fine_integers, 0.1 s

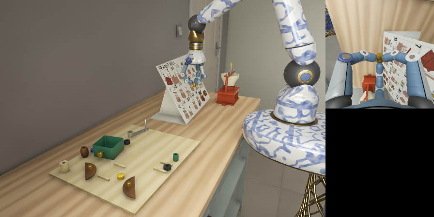R 469 -13 197, 1 1 -100, 90 -44 1, 16, tips 0 -17 133, 14 7 133, -14 8 133. Base. Camera 79 968 475, 46 -81 -35, -87 -49 -2
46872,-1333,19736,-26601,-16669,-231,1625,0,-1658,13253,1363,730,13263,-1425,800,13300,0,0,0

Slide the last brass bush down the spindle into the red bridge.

44953,-6121,21216,-27195,-15747,-101,151,0,-664,12638,68,30,12262,-121,-96,12297,1,12,3
